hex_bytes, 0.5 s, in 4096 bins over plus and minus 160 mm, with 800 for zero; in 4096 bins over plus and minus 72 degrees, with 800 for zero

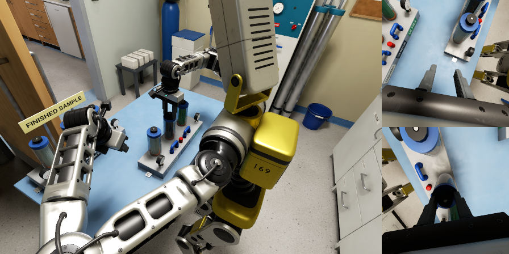R -51 534 692, 0 100 0, -84 0 55, 38. L -199 493 443, 14 88 45, 96 0 -29, 39. Base. Camera 717, 5 66 75, 100 -8 0

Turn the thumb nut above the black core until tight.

8007FF7FC800804188A85800800800800800800A5F800800800
